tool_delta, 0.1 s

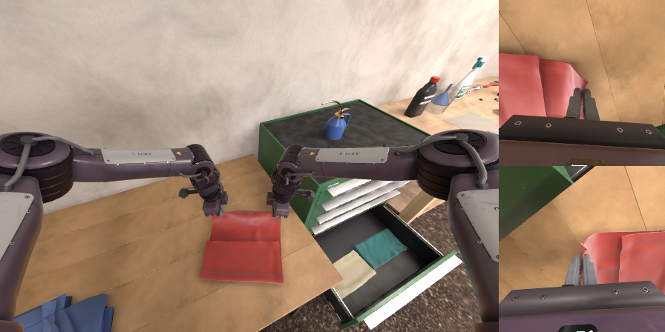R 95 615 399, -8 99 10, -4 10 -99, 4. L -109 617 404, 11 99 9, 3 -10 99, 5. Base. Head 0 43. Camera 1477, 0 69 73, 100 0 0

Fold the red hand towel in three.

R497523484507500499496 L499478483493500501495 B500500500
